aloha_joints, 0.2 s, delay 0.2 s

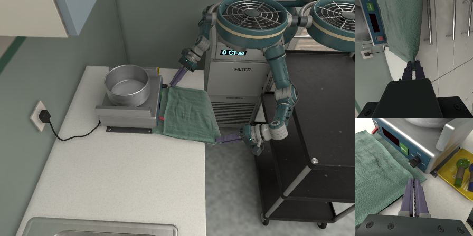R joints 65 -9 -88 76 -153 56 55, 407 194 943, 57 50 -65, 67 -75 1, 3. L joints -29 22 75 92 89 -81 -159, 197 499 924, 85 -8 -52, -52 5 -85, 6. Torso joints 583. Camera 338 1072 1796, 4 -62 -79, -100 -5 0
[-0.507, 0.387, 1.314, 1.605, 1.558, -1.407, -2.769, 0.08, 1.141, -0.152, -1.544, 1.319, -2.679, 0.969, 0.960, 0.04, 0.583]

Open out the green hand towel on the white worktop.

[-0.515, 0.391, 1.319, 1.603, 1.558, -1.413, -2.767, 0.06, 1.137, -0.150, -1.547, 1.331, -2.685, 0.976, 0.967, 0.07, 0.583]
